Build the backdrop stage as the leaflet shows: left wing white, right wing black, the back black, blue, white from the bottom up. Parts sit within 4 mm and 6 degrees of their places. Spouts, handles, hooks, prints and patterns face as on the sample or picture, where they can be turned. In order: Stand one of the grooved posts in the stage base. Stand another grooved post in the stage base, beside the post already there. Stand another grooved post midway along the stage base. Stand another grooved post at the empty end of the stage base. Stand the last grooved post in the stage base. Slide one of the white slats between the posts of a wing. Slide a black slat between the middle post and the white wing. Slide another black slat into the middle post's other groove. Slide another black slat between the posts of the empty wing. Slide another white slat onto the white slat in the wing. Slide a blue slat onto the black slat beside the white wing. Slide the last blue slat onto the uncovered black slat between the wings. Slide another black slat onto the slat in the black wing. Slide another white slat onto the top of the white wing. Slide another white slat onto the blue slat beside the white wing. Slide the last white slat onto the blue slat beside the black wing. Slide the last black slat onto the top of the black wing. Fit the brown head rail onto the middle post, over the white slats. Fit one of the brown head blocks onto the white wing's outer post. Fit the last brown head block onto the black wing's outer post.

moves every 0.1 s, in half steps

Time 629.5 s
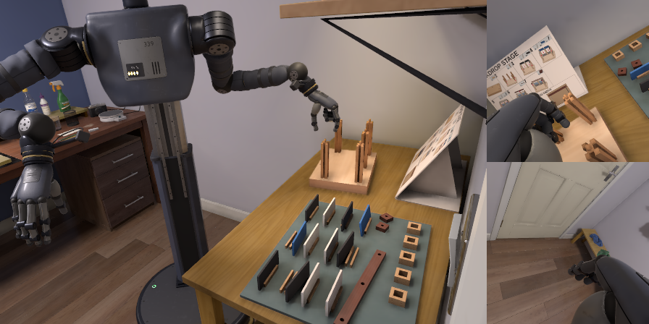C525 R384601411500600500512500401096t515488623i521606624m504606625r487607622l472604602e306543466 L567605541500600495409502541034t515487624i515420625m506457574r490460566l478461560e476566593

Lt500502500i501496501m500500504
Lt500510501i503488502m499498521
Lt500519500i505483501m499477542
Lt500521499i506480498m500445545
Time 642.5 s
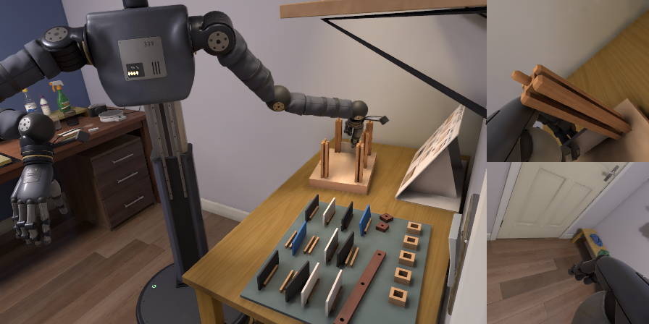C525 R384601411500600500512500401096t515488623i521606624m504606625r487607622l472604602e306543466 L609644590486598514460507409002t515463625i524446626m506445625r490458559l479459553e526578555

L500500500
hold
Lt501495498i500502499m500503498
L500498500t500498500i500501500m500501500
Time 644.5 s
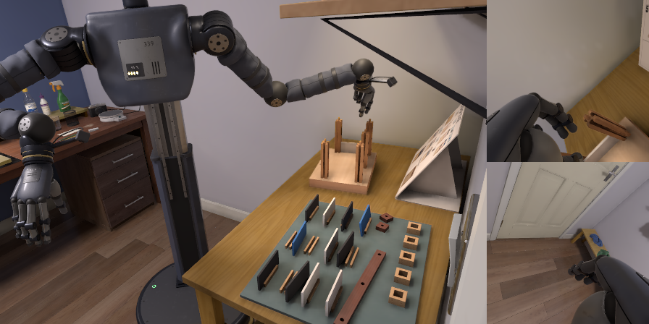C525 R384601411500600500512500401096t515488623i521606624m504606625r487607622l472604602e306543466 L612604572489598517441507419025t515473625i524433626m506433625r490460566l479460559e525576562

L512510393499538503500
L508514390496540502500
L505516392496538502500
L497520395498538501500e495512485
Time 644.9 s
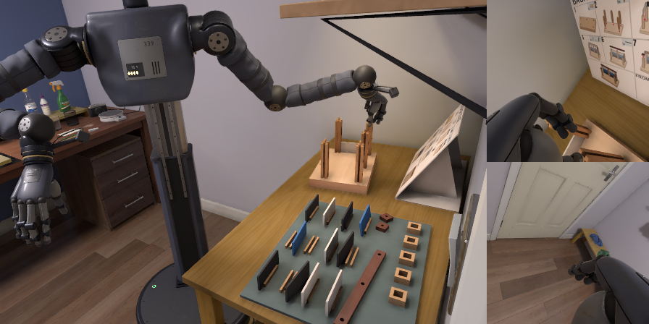C525 R384601411500600500512500401096t515488623i521606624m504606625r487607622l472604602e306543466 L613607549493598518421505439025t515473625i524433626m506433625r490460566l479461560e525578557

L491522396498538501500e494512487
L483526398496538502500e490514487
L479526399496538502500e488514488
L474528406496540502500
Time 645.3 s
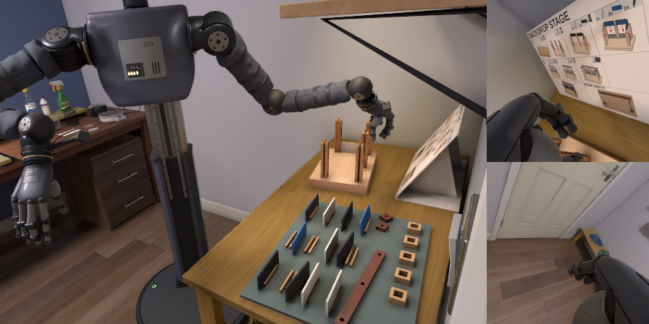C525 R384601411500600500512500401096t515488623i521606624m504606625r487607622l472604602e306543466 L610613526497598519406504465025t515473625i524433626m506433625r490460566l479461560e523581554

L470530417499540503500
L462532423499538503500
L455532424496538502500
L449538424496538502500
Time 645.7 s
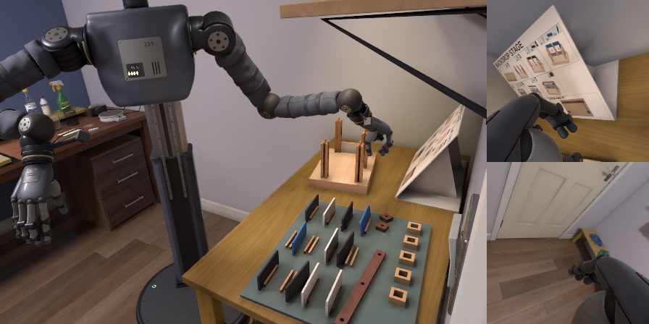C525 R384601411500600500512500401096t515488623i521606624m504606625r487607622l472604602e306543466 L601620509501598518400502493025t515473625i524433626m506433625r490460566l479461560e518584554

L443542425498538501500
L435544427498536501500e473510508
L431546428497538504500
L429548429497538504500
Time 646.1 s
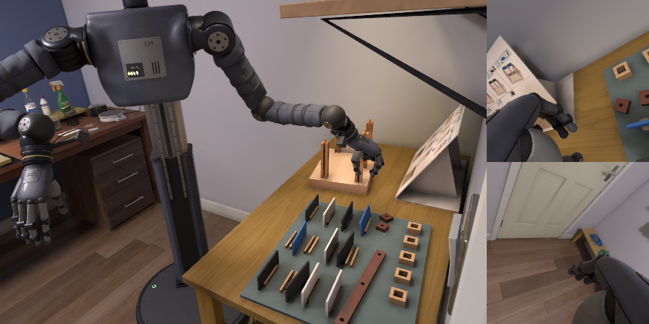C525 R384601411500600500512500401096t515488623i521606624m504606625r487607622l472604602e306543466 L587630493504599516402501522025t515473625i524433626m506433625r490460566l479461560e513587555

L431546428496538502500
L435542431496536502500
L442538441498532501500
L459526460498526501500
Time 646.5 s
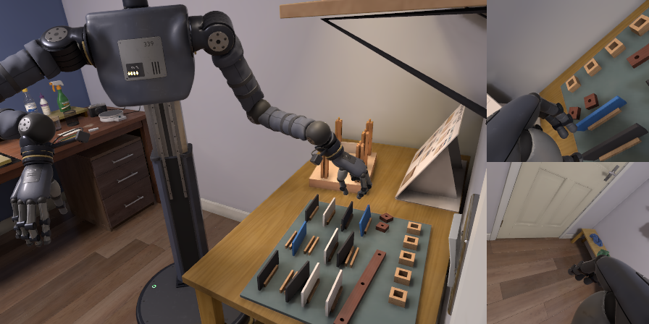C525 R384601411500600500512500401096t515488623i521606624m504606625r487607622l472604602e306543466 L573639479508599514411501546025t515473625i524433626m506433625r490460566l479461560e508589554

L478516477499518503500
L485516483499510503500
L485518483
L488512488
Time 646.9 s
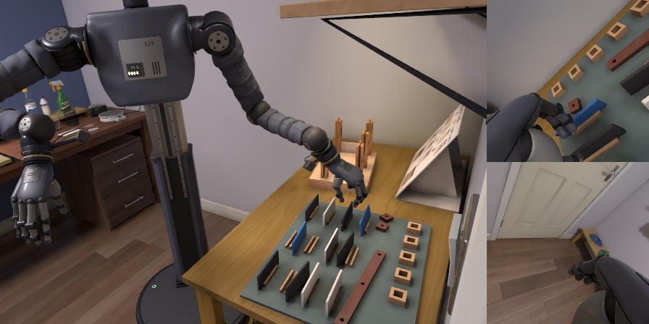C525 R384601411500600500512500401096t515488623i521606624m504606625r487607622l472604602e306543466 L570642475507599513414500552025t515473625i524433626m506433625r490460566l479461560e508589553

hold
hold
hold
hold
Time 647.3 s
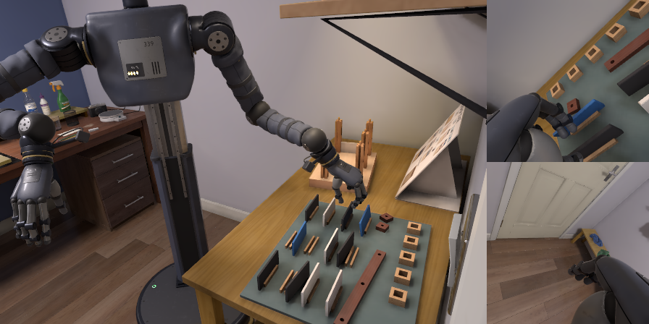C525 R384601411500600500512500401096t515488623i521606624m504606625r487607622l472604602e306543466 L570642475507599513414500552025t515473625i524433626m506433625r490460566l479461560e507590553

hold
L498514501t500494500i500507500m500505500
L498528501
L497538499t500494500i500507500m500505500
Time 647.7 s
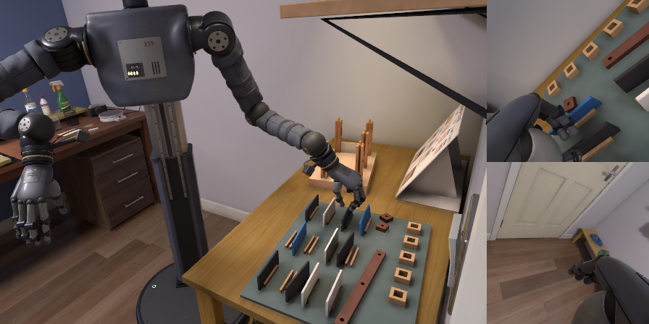C525 R384601411500600500512500401096t515488623i521606624m504606625r487607622l472604602e306543466 L569646475507599513414500552015t515469625i524439626m506437625r490460566l479461560e507590553

L497542499t500494500i500507500m500505500e497502495
L498536501t500495500i500507500m500505500
L503522501t500494500i500508500m500505500
L500510500t500494500m500506500
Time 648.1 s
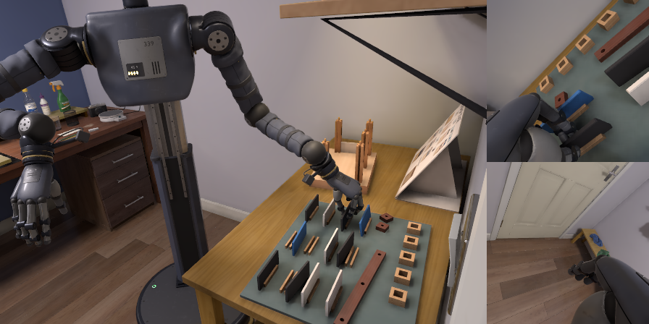C525 R384601411500600500512500401096t515488623i521606624m504606625r487607622l472604602e306543466 L569653475507599513414500552004t515464625i525445627m506443626r490460566l479461560e506591551

Lt500499500i499502499m500506500
L498502501m500506500
Lt501491498i498507498m500501499
Lt501487496i499507498r500500497l500500497
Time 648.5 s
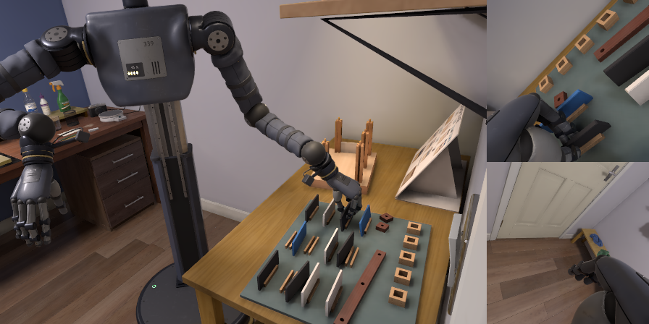C525 R384601411500600500512500401096t515488623i521606624m504606625r487607622l472604602e306543466 L569653475508599513414500552002t515464626i524446627m507446626r490460566l479461560e506591551

hold
L500490500t501490497i499507498m499502498r500500497l501500497
L500472500m499504498r500500497l501499498
L504448505
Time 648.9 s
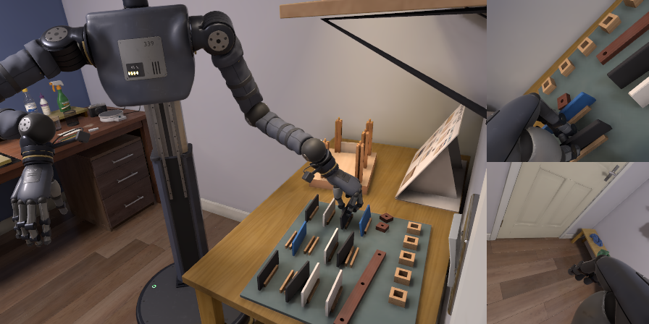C525 R384601411500600500512500401096t515488623i521606624m504606625r487607622l472604602e306543466 L569649475507599513414500551002t515462625i525447627m506445625r490460562l479460556e506590552

L510424513r500499498l500499498
L522412527
L535416546
L547428558500498500500r500499498l500500499
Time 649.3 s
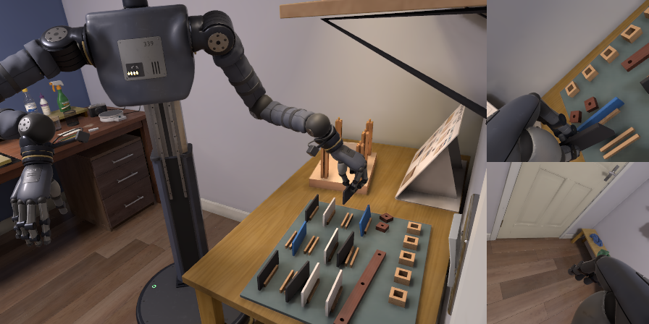C525 R384601411500600500512500401096t515488623i521606624m504606625r487607622l472604602e306543466 L575631482508599513414500551001t514463625i525448626m506445626r490459560l479460554e511586559

L556438567
L558444572500498500500
L557448575500496500500
L557454575
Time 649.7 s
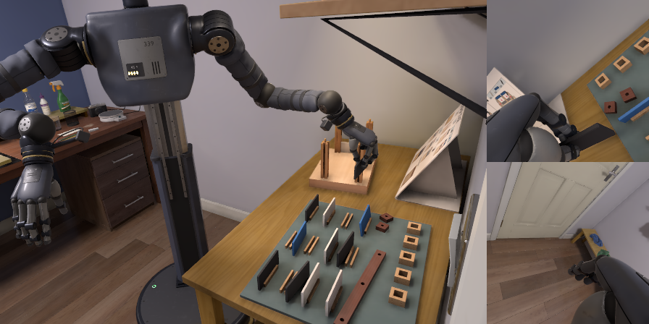C525 R384601411500600500512500401096t515488623i521606624m504606625r487607622l472604602e306543466 L587619498507599513413500549001t514463625i525448626m506445626r490458559l478460553e516578569

L556456578502498499500
L556458582502498499500
L552460584500496500500
L549462585500496500500e504460538
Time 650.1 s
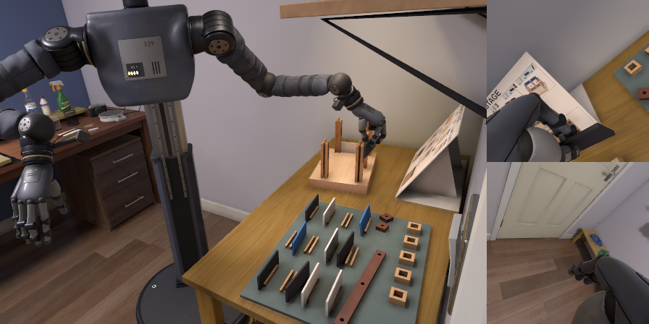C525 R384601411500600500512500401096t515488623i521606624m504606625r487607622l472604602e306543466 L599610516507599513412500548001t514463625i525448626m506445626r490458559l478460553e518570577

L546462589
L541466593502498499500
L538470595502496499500e485494516
L531476598500496500500e482506508
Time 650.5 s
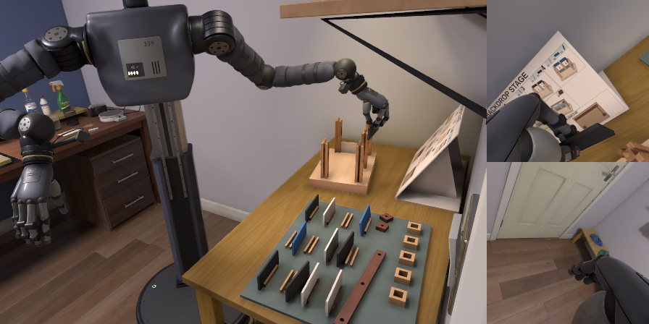C525 R384601411500600500512500401096t515488623i521606624m504606625r487607622l472604602e306543466 L608603536507599513411500546001t514463625i525448626m506445626r490458559l478460553e517563583

L525480601e480510505
L522482603502498499500e483500510
L518486604502496499500e486492513
L514492597e491502504
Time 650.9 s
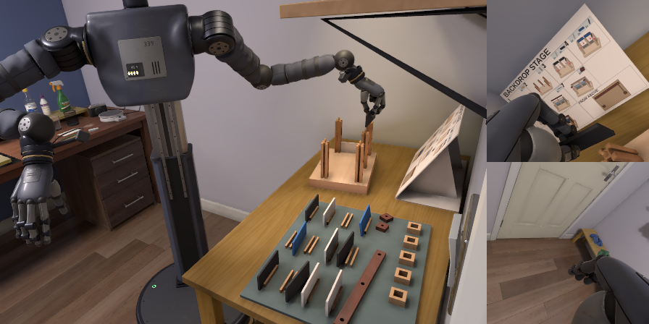C525 R384601411500600500512500401096t515488623i521606624m504606625r487607622l472604602e306543466 L613600559507599514410500544001t514463625i525448626m506445626r490458559l478460553e514563585

L512504583500498500500e495508498
L509518558500498500500
L505526529
L502524508
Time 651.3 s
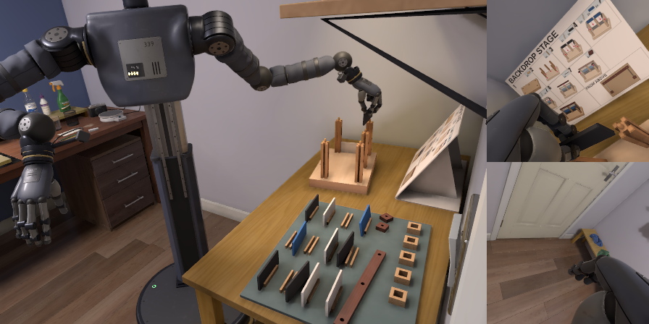C525 R384601411500600500512500401096t515488623i521606624m504606625r487607622l472604602e306543466 L614604569507599514410500543001t514463625i525448626m506445626r490458559l478460553e513565585

L500514500
hold
hold
hold
L501504502497492499500
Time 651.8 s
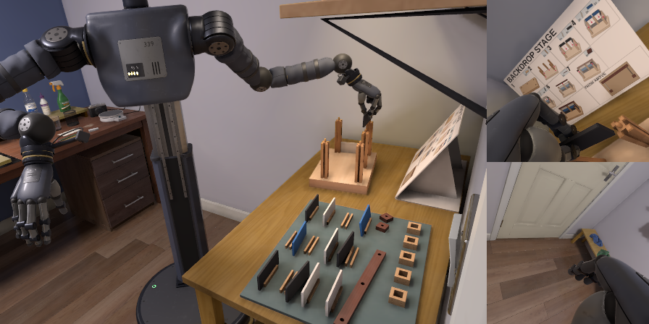C525 R384601411500600500512500401096t515488623i521606624m504606625r487607622l472604602e306543466 L614605569507599514410500543001t514463625i525448626m506445626r490458559l478460553e512565584

L503510501497484499500t503490497
L503512501497480499500
L502512499497482499500
L500514500497488499500
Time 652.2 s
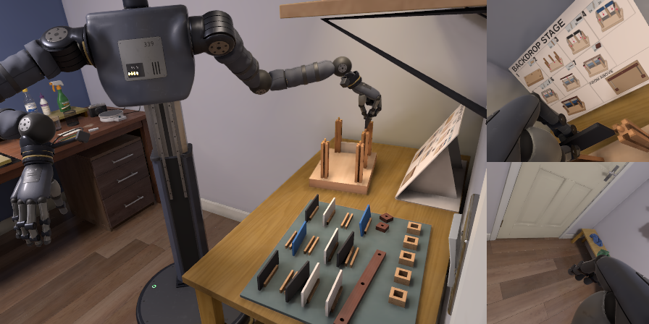C525 R384601411500600500512500401096t515488623i521606624m504606625r487607622l472604602e306543466 L615607569506599512405502531001t514463625i525448626m506445626r490458559l478460553e512568583

L500516500
L500516500
L500516500
hold
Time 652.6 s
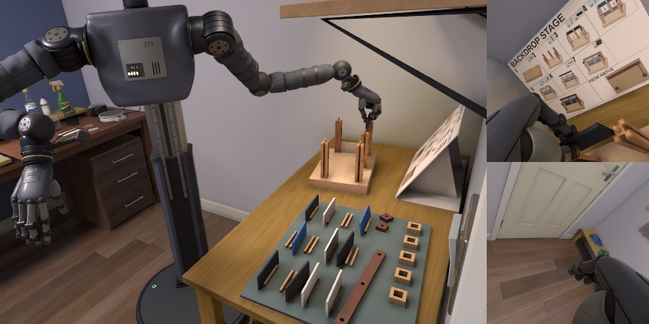C525 R384601411500600500512500401096t515488623i521606624m504606625r487607622l472604602e306543466 L615611569506599512404502529001t514463625i525448626m506445626r490458559l478460553e511570581

hold
hold
L500518500
L501538502
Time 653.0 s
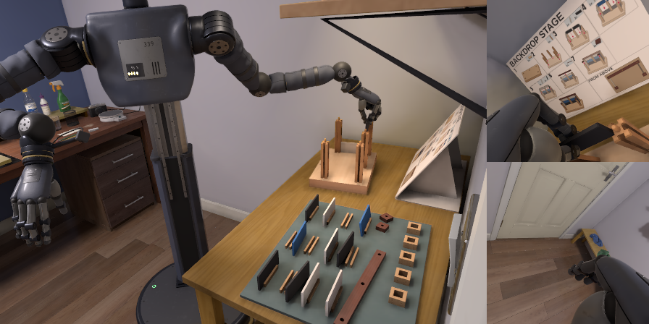C525 R384601411500600500512500401096t515488623i521606624m504606625r487607622l472604602e306543466 L615612569506599512404502529001t514463625i525448626m506445626r490458559l478460553e511570581

L501554502
L500564500
L500568500
L500568500
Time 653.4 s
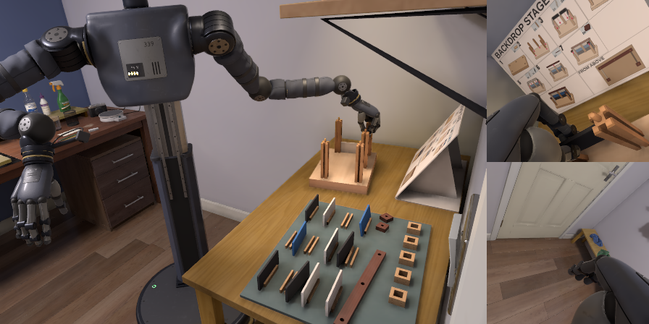C525 R384601411500600500512500401096t515488623i521606624m504606625r487607622l472604602e306543466 L615626569506599512404502529001t514463625i525448626m506445626r490458559l478460553e511574577

L500568500
L500566500
L500560500
L500552500
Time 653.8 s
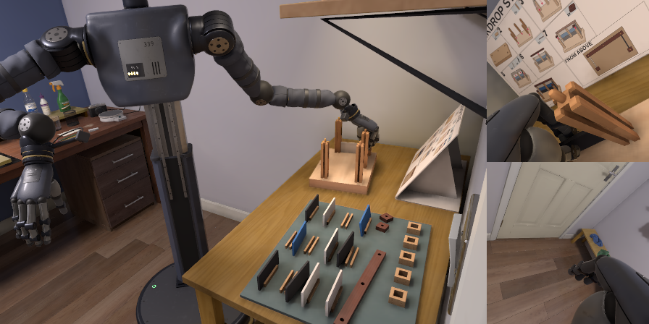C525 R384601411500600500512500401096t515488623i521606624m504606625r487607622l472604602e306543466 L615640569506599512404502529001t514463625i525448626m506445626r490458559l478460553e512577573

L500538500
L500524500
L500510500
hold
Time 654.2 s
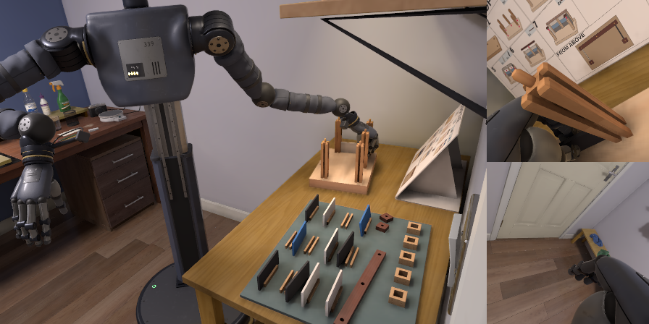C525 R384601411500600500512500401096t515488623i521606624m504606625r487607622l472604602e306543466 L615646569506599512404502529001t514463625i525448626m506445626r490458559l478460553e514578571

hold
Lt502492498i498504499m500504498
L500498500t501497499i499501499m500501499
L500496500t500501500i500499500m500499500
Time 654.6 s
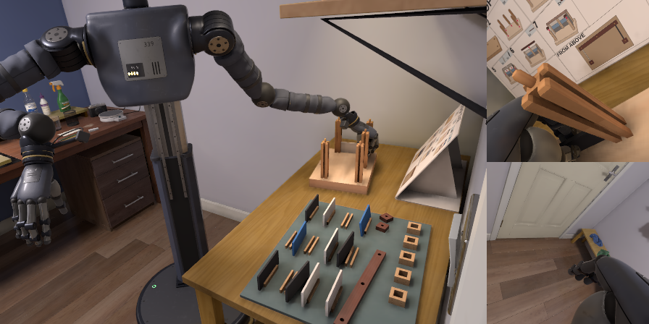C525 R384601411500600500512500401096t515488623i521606624m504606625r487607622l472604602e306543466 L615646569506599512404502529002t514464625i524448626m506444626r490458559l478460553e513578571

L500492500t500502500i501496501m500498500
L500478500t500503500i501495501m500496500
L500458500t500504500i500496500m500495500
L500430500500502500500t501509499i500485499m500489500r500501503l500501502
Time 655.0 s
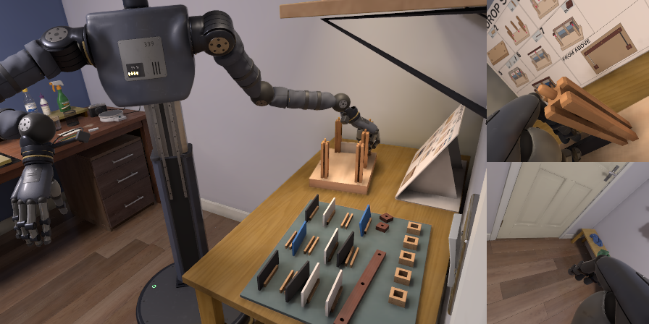C525 R384601411500600500512500401096t515488623i521606624m504606625r487607622l472604602e306543466 L615639569506599512404502529009t514468625i524447627m506440626r490458559l478460554e513577573

L498408501i500485500m500492500r500502503l500501504e489482527
L498396501t501505499m500495500r500502504
L500394500t500501500i500496499r500501503l501500504
L499394498l501500502
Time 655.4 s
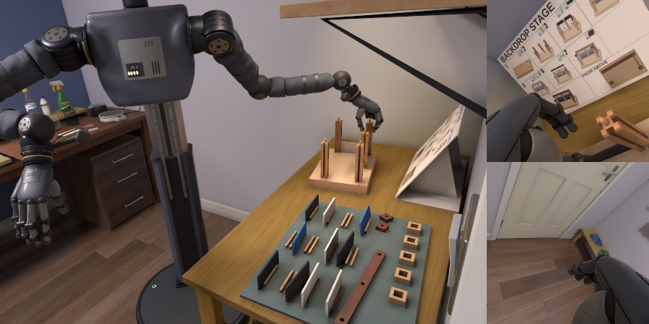C525 R384601411500600500512500401096t515488623i521606624m504606625r487607622l472604602e306543466 L615616569506599512405502530026t515474625i524433626m506433626r490461563l479461558e511572579

L495400494r500500502
L477422475l500500501
L457446456500502500500
L440474438501506502500r500499501
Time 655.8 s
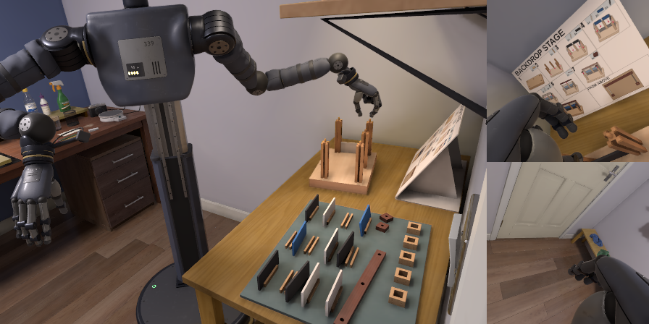C525 R384601411500600500512500401096t515488623i521606624m504606625r487607622l472604602e306543466 L609601562507599512405502531025t515473625i524433626m506433626r490461565l479461559e508568584

L429494425501508502500
L426510422500508500500
L426520422500508500500
L428526421501506502500
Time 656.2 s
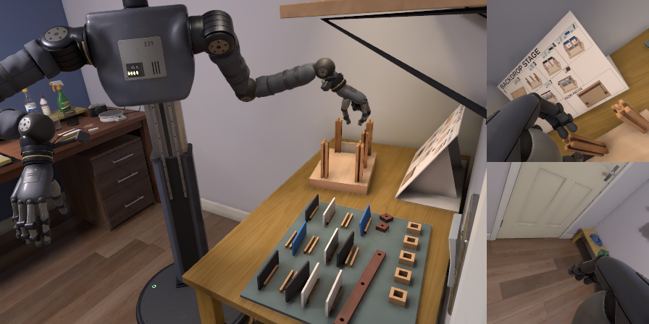C525 R384601411500600500512500401096t515488623i521606624m504606625r487607622l472604602e306543466 L593604546507599513407502537025t515473625i524433626m506433626r490460566l479461560e498574583

L430528420499506503500
L430530422499506503500
L430534422500508500500
L433536423500508500500
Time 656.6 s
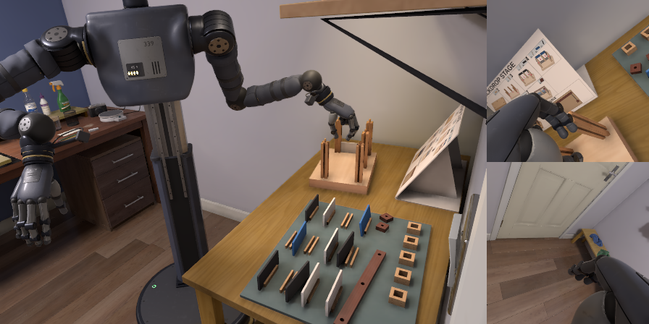C525 R384601411500600500512500401096t515488623i521606624m504606625r487607622l472604602e306543466 L577611528507599512409502541025t515473625i524433626m506433626r490460566l479461560e489580578

L433538423501508502500
L435540422501506502500
L436542424501506502500e474514483
L436544424500508500500e497494508
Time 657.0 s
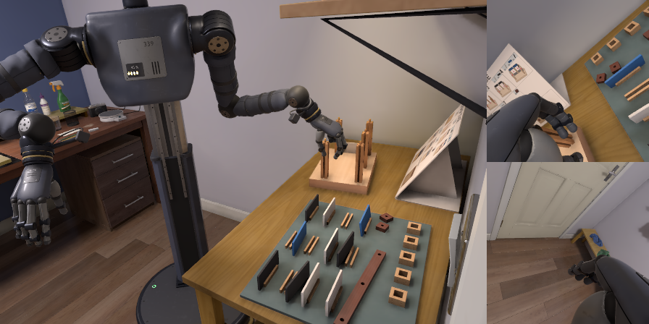C525 R384601411500600500512500401096t515488623i521606624m504606625r487607622l472604602e306543466 L563619512507599513411501546025t515473625i524433626m506433626r490460566l479461560e481586572

L437546426500508500500e515488517
L439550427499508503500e528490513
L442552428499508503500e536492505
L446562437501506502500e539496499
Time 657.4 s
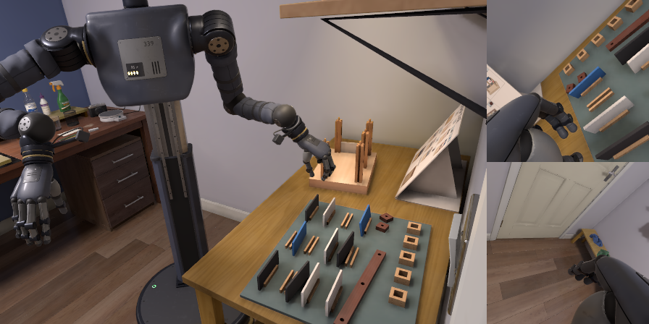C525 R384601411500600500512500401096t515488623i521606624m504606625r487607622l472604602e306543466 L550630496508599513414500551025t515473625i524433626m506433626r490460566l479461560e486584574

L456566448500504500500e542498496
L471558467e540496497
L487544486e531494501
L496524497e518496500
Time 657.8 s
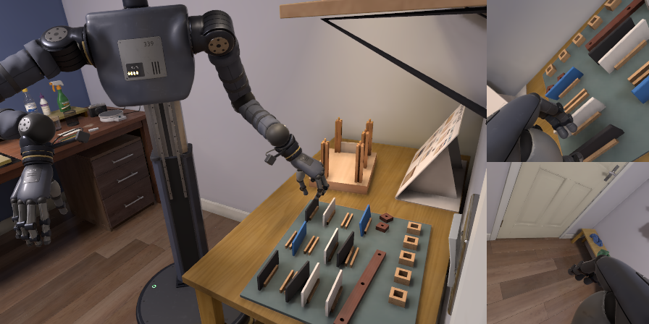C525 R384601411500600500512500401096t515488623i521606624m504606625r487607622l472604602e306543466 L544642490508599513414500552025t515473625i524433626m506433626r490460566l479461560e494583573

hold
hold
hold
L500512500t500494500i499506500m500505500
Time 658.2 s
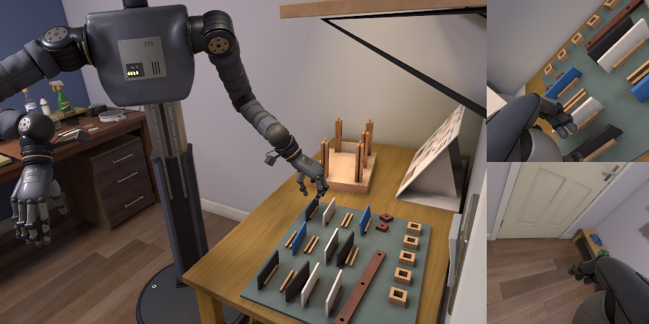C525 R384601411500600500512500401096t515488623i521606624m504606625r487607622l472604602e306543466 L545642490508599512414500552025t515473625i524433626m506433626r490460566l479461560e495583573

L500528500
L500538500t500494500i500506500m500506500
L500542500t500494500i500506500m500506500
L500534500t500495500i500506500m500506500
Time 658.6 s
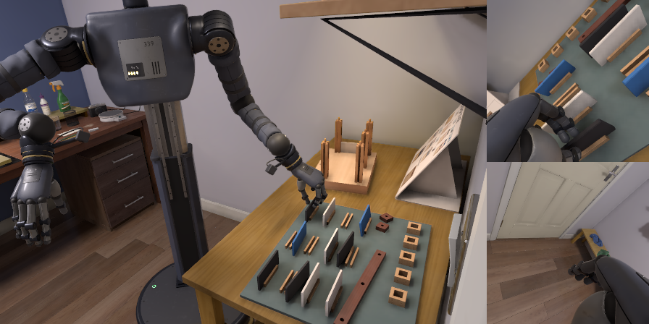C525 R384601411500600500512500401096t515488623i521606624m504606625r487607622l472604602e306543466 L545651490508599513414500552009t515465625i524441626m506441626r490460566l479461560e493584571

L498522501t500494500i500506500m500506500
L500512500t500494500i500506500m500506500
L500504500t500497500i500503500m500506500
Lt501495498i499503498m500502498
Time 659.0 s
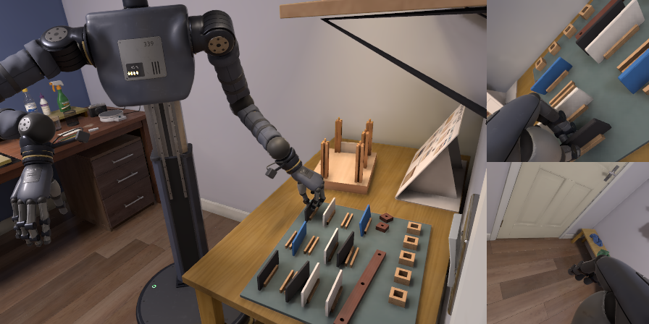C525 R384601411500600500512500401096t515488623i521606624m504606625r487607622l472604602e306543466 L544653490508599512414500552003t515463626i524445626m506446627r490460566l479461560e493585570

L500500500501500502500t501492497i499504498m500502498r500500498l500500498
Lt501491497i499503498r500500497
Ll501500497
L500496500t501493498r500500497
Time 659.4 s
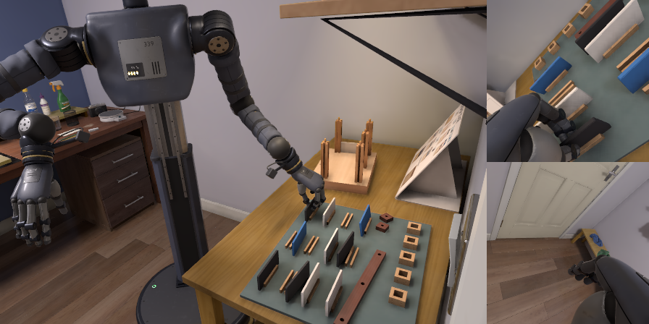C525 R384601411500600500512500401096t515488623i521606624m504606625r487607622l472604602e306543466 L544653490507599513414499552002t515462625i524445626m507445626r490460563l479461557e493585570

L500478500i499504499r500500497l501500498
L502458504l500500498
L514434516
L527416529r499499499l500499498e531464538
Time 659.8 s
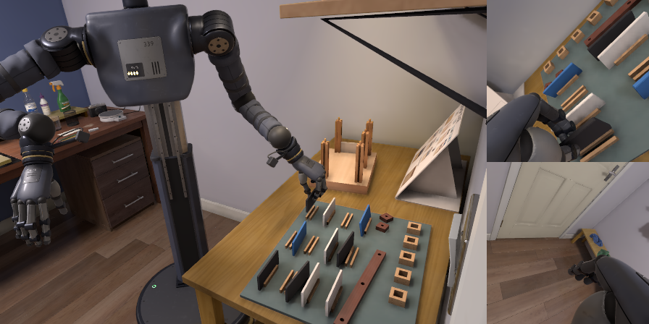C525 R384601411500600500512500401096t515488623i521606624m504606625r487607622l472604602e306543466 L546642492507599513414500552002t515462625i524445626m507445626r491460560l479460555e495583573

L543416544500498500500e537454547
L555424556500496500500e536448549
L560430562500496500500r500499499
L564432565500496500500
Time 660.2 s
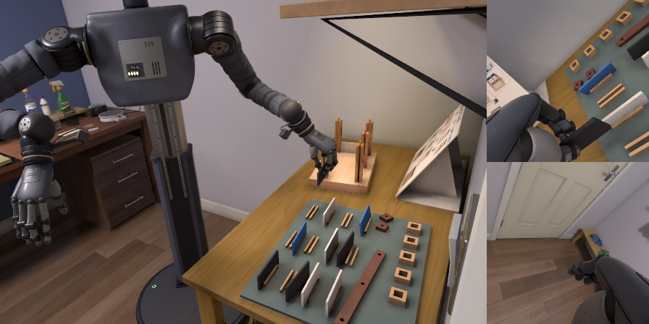C525 R384601411500600500512500401096t515488623i521606624m504606625r487607622l472604602e306543466 L558625504507599513413500550002t515462625i524445626m507445626r490459559l479459554e502572584

L565436564500496500500e512450536
L567438563500496500500e491478519
L571442566e478504506
L572444568500496500500e481518493
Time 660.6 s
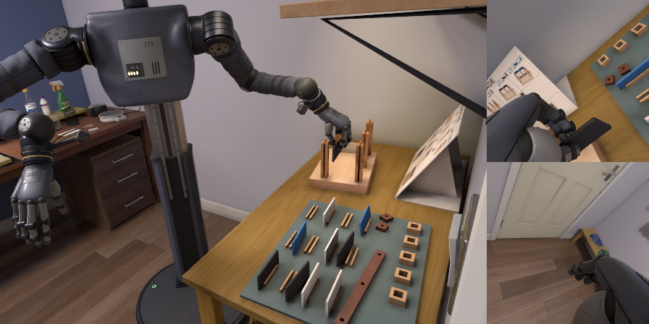C525 R384601411500600500512500401096t515488623i521606624m504606625r487607622l472604602e306543466 L573612518506599513412499548002t515462625i524445626m507445626r490459559l479459554e502566589

L573446567e492524482
L577452566502496499500e508512485
L579456565502496499500e529492495
L581462564502496499500e533496491
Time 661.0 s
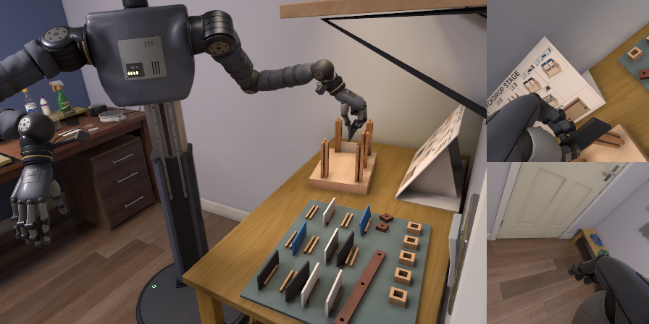C525 R384601411500600500512500401096t515488623i521606624m504606625r487607622l472604602e306543466 L590601533506599513411499545002t515462625i524445626m507445626r490459559l479459554e503568587

L571478557e529500486
L557498546500498500500
L533518529
L514528511
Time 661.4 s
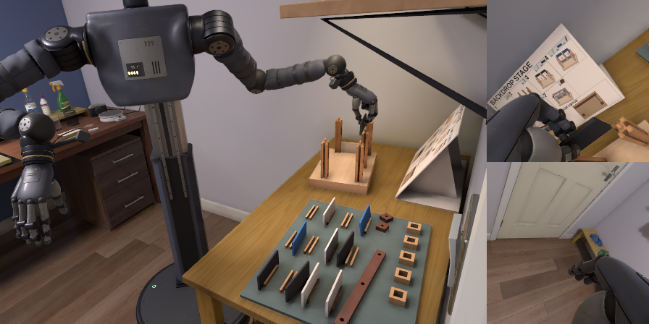C525 R384601411500600500512500401096t515488623i521606624m504606625r487607622l472604602e306543466 L600602541505599513410499544002t515462625i524445626m507445626r490459559l479459554e508567585

L501522502
hold
hold
hold
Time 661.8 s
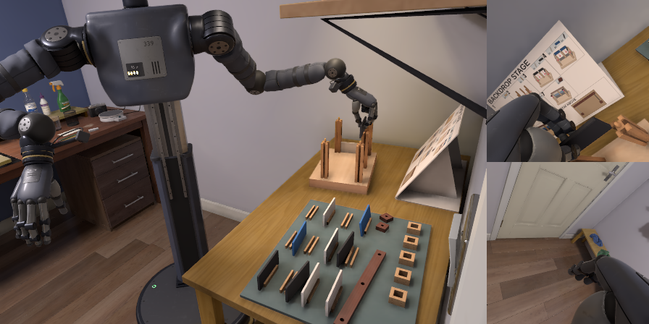C525 R384601411500600500512500401096t515488623i521606624m504606625r487607622l472604602e306543466 L600604541506599513410499544002t515462625i524445626m507445626r490459559l479459554e508568584

L501510497506498495500
L503520496513498490500
L501524497509498491500
L499520498
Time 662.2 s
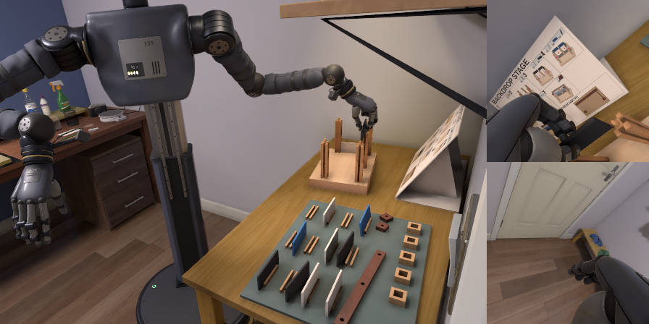C525 R384601411500600500512500401096t515488623i521606624m504606625r487607622l472604602e306543466 L601608541510598519410501543002t515462625i524445626m507445626r490459559l479459554e506570583

L496512497
L497504495
L500506500495500503500
L502512504489500505500
